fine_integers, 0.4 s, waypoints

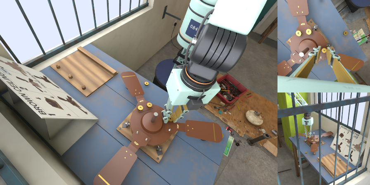R 896 200 96, -1 1 -100, -69 73 1, 27. Camera 1220 197 610, -53 -27 -81, -59 80 12
89564,19972,9573,11606,-29161,-176,2723

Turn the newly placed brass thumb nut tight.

88587,20266,9546,11551,-29241,-3,2602
